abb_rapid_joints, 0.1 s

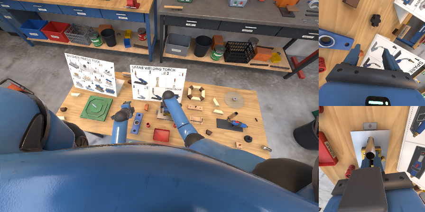R joints -31 17 69 0 -86 -67, 471 18 63, 0 1 -100, 99 14 0, 14. L joints 11 -24 116 0 -52 -80, 422 282 137, 63 12 -77, 71 31 63, 65. Torso joints 838. Base. Camera 92 10 923, 43 7 -90, 17 -99 0
T_ROB_R: MoveAbsJ [-30.8,16.8,69.2,0.3,-85.8,-67.3], vmax, fine, tool0;
T_ROB_R: g_MoveTo 13.6;
T_ROB_L: MoveAbsJ [10.9,-24.0,115.7,-0.2,-51.8,-79.8], vmax, fine, tool0;
T_ROB_L: g_MoveTo 64.9;
Set_torso [838.4];
Set_base [0.0,0.0,0.0];

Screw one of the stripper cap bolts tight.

T_ROB_R: MoveAbsJ [-31.0,17.6,68.2,-0.1,-85.8,-96.1], vmax, fine, tool0;
Set_base [0.2,-0.1,0.0];
